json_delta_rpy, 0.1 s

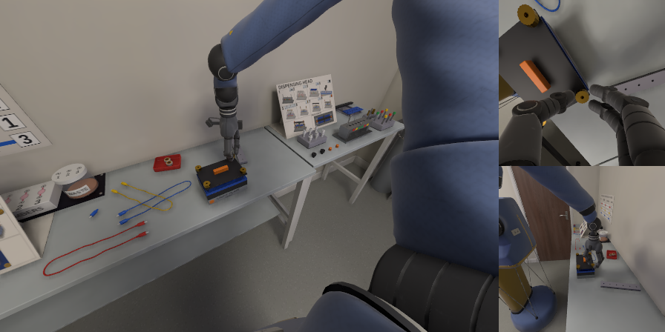R 721 -209 123, 0 -1 -100, 87 -49 0, 25, tips 0 -24 176, 15 23 178, -15 23 178. Base. Camera 134 -38 592, 69 -29 -66, -39 -92 0

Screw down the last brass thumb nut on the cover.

{"arm": {"position": {"x": -0.2, "y": 0.5, "z": -0.5}, "rotation": {"roll": 0.1, "pitch": 0.1, "yaw": -0.3}, "grip": 0.13, "thumb": {"thumb_x": 0.0, "thumb_y": 4.1, "thumb_z": 0.0}, "index": {"index_x": 0.0, "index_y": -4.0, "index_z": 0.0}, "middle": {"middle_x": 0.0, "middle_y": -4.4, "middle_z": 0.1}}}
